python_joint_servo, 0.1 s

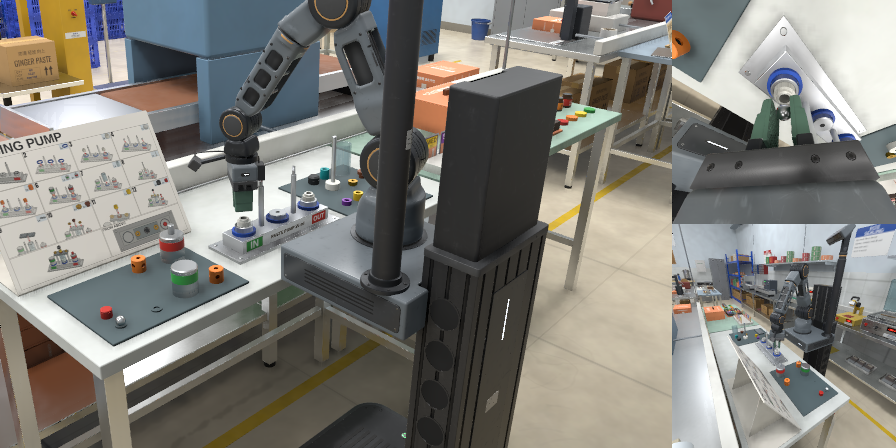R joints -20 17 130 0 33 -37, 377 118 105, 0 0 -100, 84 -55 -1, 17. Torso joints 510. Base. Camera -704 1056 730, 59 -69 -43, -75 -66 4
arm.servo_j([-0.355, 0.298, 2.271, 0.008, 0.575, -0.646])
arm.gripper.move(0.017)
torso.move(0.510)
base.move(0.000, 0.000, 0.000)

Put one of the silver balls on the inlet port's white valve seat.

arm.servo_j([-0.352, 0.315, 2.276, 0.003, 0.552, -0.644])
arm.gripper.move(0.014)
